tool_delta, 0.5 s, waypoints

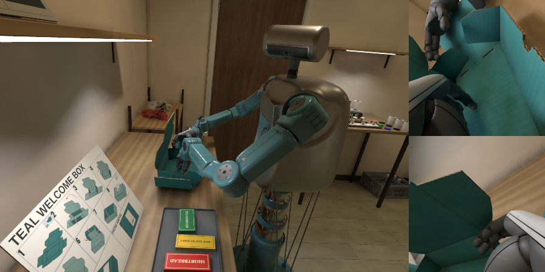R -80 514 1119, 1 20 -98, -96 26 5, 62, tips 15 7 125, 21 86 125, 6 83 125. L -70 594 963, -15 99 -6, 32 0 -95, 53, tips 14 -1 125, 15 -94 125, 6 -44 70. Base. Camera 611, 3 38 93, 100 -7 0

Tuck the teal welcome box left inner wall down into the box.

R491494503503501513503t500500500i500500500m495507500 L510522396500501500505t502503500i500498500m500500504
